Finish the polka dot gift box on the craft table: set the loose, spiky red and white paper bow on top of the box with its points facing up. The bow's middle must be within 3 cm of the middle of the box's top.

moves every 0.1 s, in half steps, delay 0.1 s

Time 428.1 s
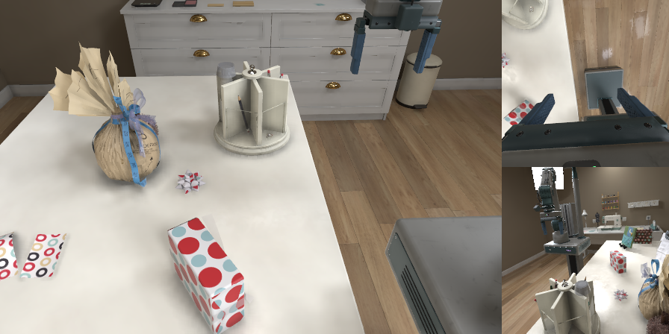C537 R566565411500600500600500505110e607467344

hold
R489504501
R470508503500498500500
R445518505502492500500
R424528508502482500500
R413534509504472501500
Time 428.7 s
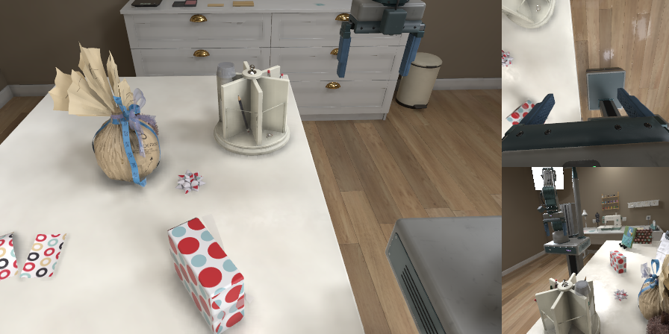C537 R556569412500600501599500511110e602469349

R411536509504466501500
R416538508505464503500
R418538508505462503500
R418540508505462503500
R418542508505462503500
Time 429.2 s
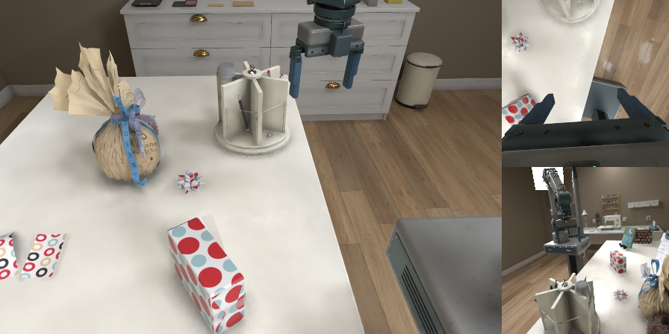C537 R533579414498600504590500543110e590475361

R419544509505464503500
R422544507505464503500
R422546507505462503500
R422548507503462505500
R422550507503462505500
